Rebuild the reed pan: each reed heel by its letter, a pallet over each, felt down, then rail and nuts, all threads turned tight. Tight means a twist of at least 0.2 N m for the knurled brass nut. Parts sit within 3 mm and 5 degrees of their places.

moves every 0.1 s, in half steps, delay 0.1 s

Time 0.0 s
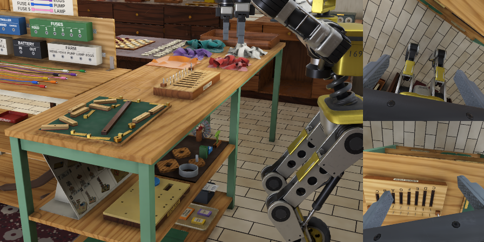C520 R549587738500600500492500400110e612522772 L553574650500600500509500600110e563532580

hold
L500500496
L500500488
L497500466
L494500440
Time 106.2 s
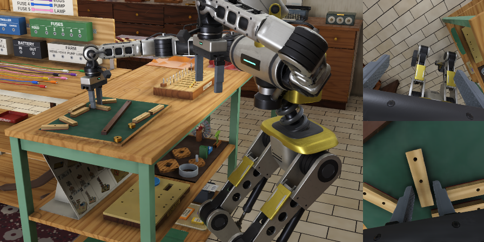C520 R416649689504600498454500411021e485590699 L519586546500600500463500593110e566550495

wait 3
R500492500
R502480502500502500500
R510454508500510500500
R520430515500522500500
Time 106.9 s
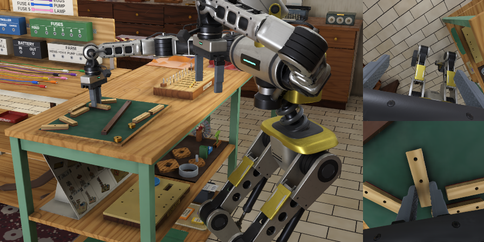C520 R417646689504600498453500412021e486588700 L519586546500600500463500593110e566550495

R535422529500540500500
R551428540500556498500
R564452550498568498500
R572476556498576500500
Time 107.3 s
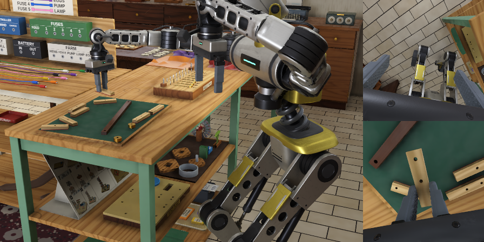C520 R424632695503600497431500427021e492584709 L519586546500600500463500593110e566551495

R574494560500580498500
R574498558500580498500
R572500558500580500500
R574500558500580500500
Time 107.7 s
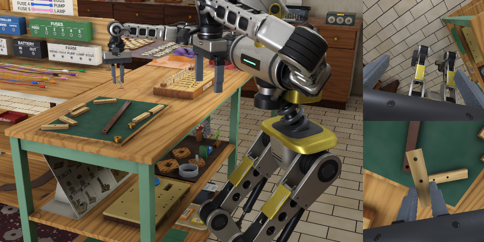C520 R441629709501600496401500484021e513582726 L519586546500600500463500593110e566551495

R574500560498580498500
R574500558498580498500
R572500560500580500500
R572500560500580500500e581492520
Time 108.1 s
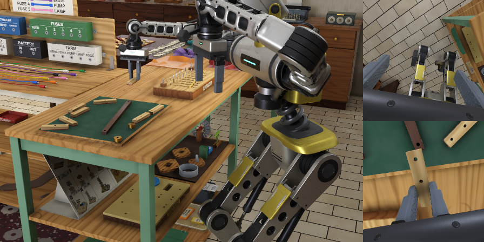C520 R457629721498600495409500542021e532580733 L519586546500600500463500593110e566551495

R574500560500580500500e578496514
R574500558500580498500e576496508
R574500560500580498500e576496504
R572500560500580500500e572498500
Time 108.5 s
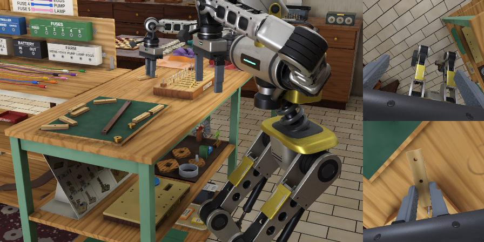C520 R471629732496600497443500582021e545579735 L519586546500600500463500593110e566551495

R574500560500580500500
R574502558500578498500
R568504554500574498500
R562510550500568500500e548498491
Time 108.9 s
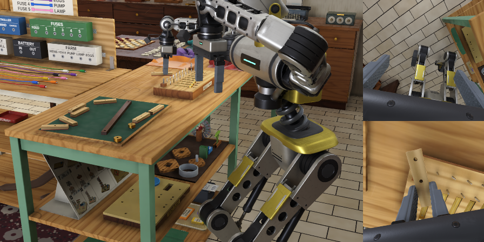C520 R488629747495600500505500600021e563577734 L519586546500600500463500593110e566550495

R547518539502552500500e540504491
R533524527502534500500e522508495
R516520514500518500500
R506514506
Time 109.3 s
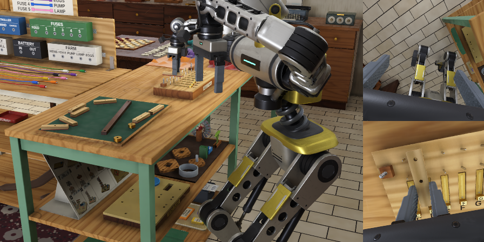C520 R498633754496600502539500592021e569578733 L519586546500600500463500593110e566550495

hold
hold
hold
R500502500
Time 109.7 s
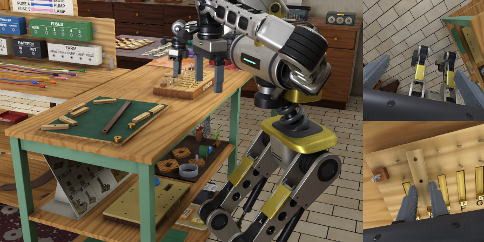C520 R498634755495600502540500592021e569578733 L519586546500600500463500593110e566550495

R500506500
R500510500
R500510500
R500510500
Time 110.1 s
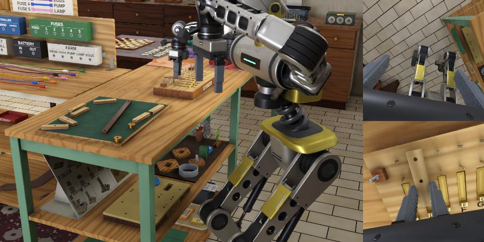C520 R498636755495600502540500592021e569579733 L519586546500600500463500593110e566550495

R500512500
R500516500
R500518500
R500516500
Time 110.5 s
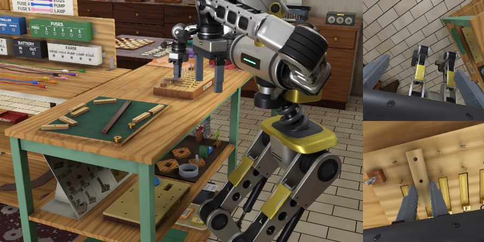C520 R498639755495600502540500592021e569579733 L519586546500600500463500593110e566550495

R498512500
R500508500
hold
hold
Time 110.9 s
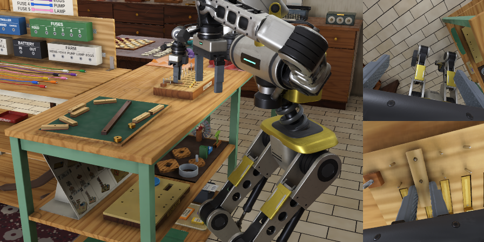C520 R498641755495600502540500592021e569579733 L519586546500600500463500593110e566550495

R500500500
R500500500500500500510
R500500500500500500503
hold
hold
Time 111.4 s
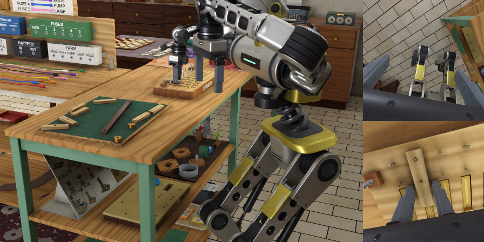C520 R498641755495600502540500592023e569579733 L519586546500600500463500593110e566550495

hold
hold
R500492500
R498480496
R488458486
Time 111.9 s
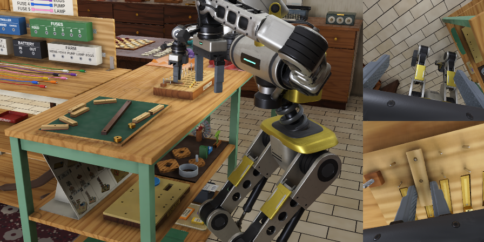C520 R498640755495600502540500592024e569579733 L519586546500600500463500593110e566550495

R473444471500502502500e488490502
R454452449502506504500e472498507
R438468430502508504500e458500509
R421484414502508506500e440496510
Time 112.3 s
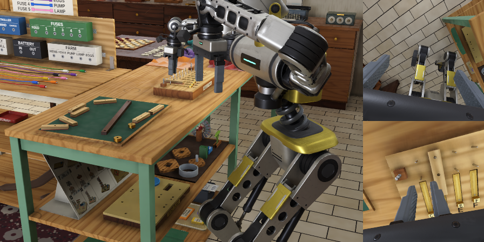C520 R491630746493600503543500591024e567578733 L519586546500600500463500593110e566550495

R415498404504510506500e428502510
R413500401504510506500e418508508
R411500401502510508500e410506503
R413502403502510508500e402508495
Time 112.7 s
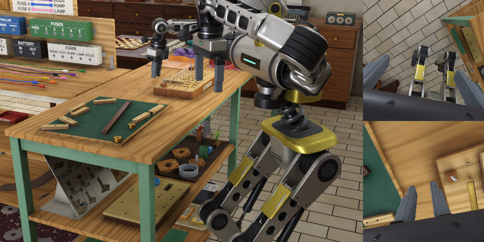C520 R470629723488599507550500587024e546578735 L519586546500600500463500593110e566550495

R413500403504510506503
R411498403504510506500
R411500403504510508504
R413500403504510508500
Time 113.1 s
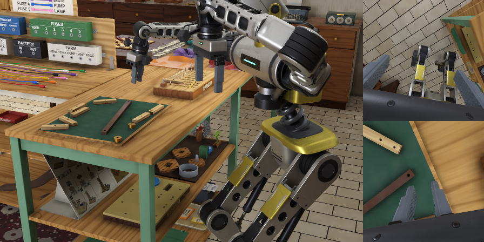C520 R451629702485598511556499583031e522581730 L519586546500600500463500593110e566550495

R413500403504510508504
R413500403504510506500e392516433
R413500403504510506500e396506421
R413498403504510508500e405502413
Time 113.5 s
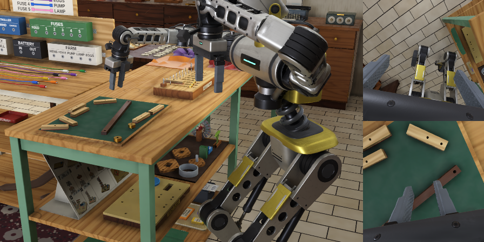C520 R432629681482597515562499578035e499584716 L519586546500600500463500593110e566550495

R413500403506510508500e415508402
R413504403506510508500e421508390
R413510403504510508500e430502382
R417522408504508506500
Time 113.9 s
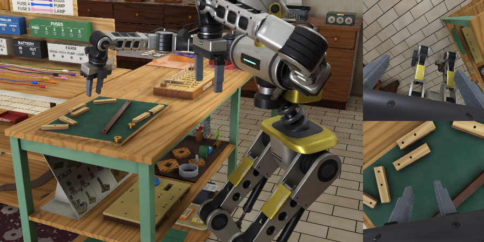C520 R416629663479596520568499574035e485585699 L519586546500600500463500593110e566550495

R424536418504508506500
R440544436504506506500
R459544457
R477532479502502504500
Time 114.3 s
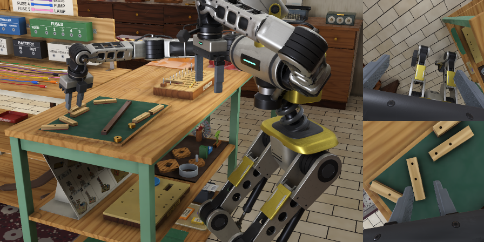C520 R401638645477594524572499570035e475587669 L519586546500600500463500593110e566550495

R490518492
hold
R498502502
hold
hold
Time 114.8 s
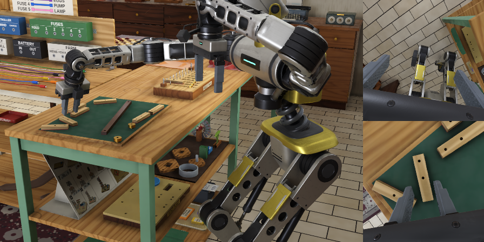C520 R400640644476594525572500569035e475588666 L519586546500600500463500593110e566550495

R500504502
R500508500
R500518500
R500528500
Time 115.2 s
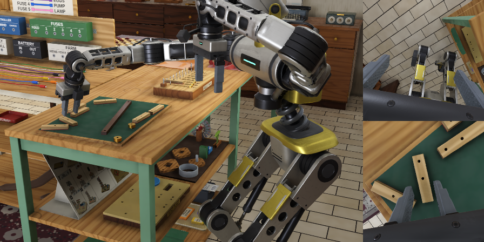C520 R400642644476594525572500569035e475589666 L519586546500600500463500593110e566550495

R500534500
R500532500
R500522500
R500510500
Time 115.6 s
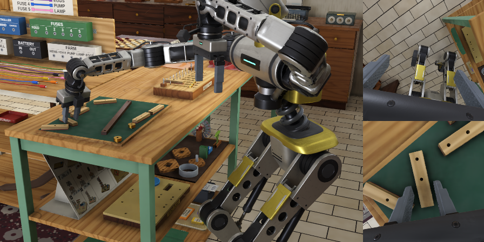C520 R400648645476594525572500569035e476592666 L519586546500600500463500593110e566550495

R500504500
hold
R500500500500500500465
hold
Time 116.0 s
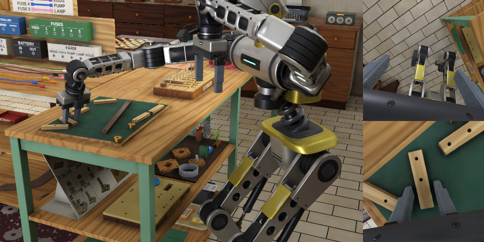C520 R400649644476594525572500569035e476592666 L519586546500600500463500593110e566550495

hold
hold
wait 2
R502490500
R504476504
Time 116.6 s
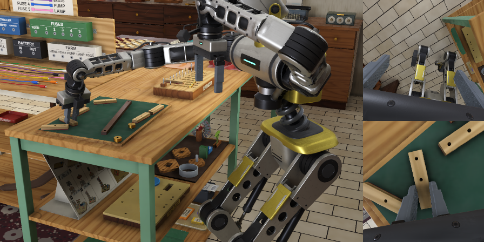C520 R400649644476594525572500569021e476592666 L519586546500600500463500593110e566550495

R513448518500498500500
R527424533
R548418559498496500500
R566430582500492498500
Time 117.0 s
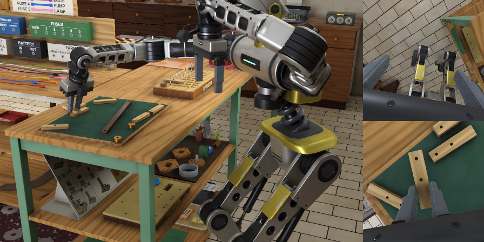C520 R405634651475594524571501571021e477587680 L519586546500600500463500593110e566550495

R579458600500492498500
R585482608500492498500
R589498611500492498500
R589500611500490498500
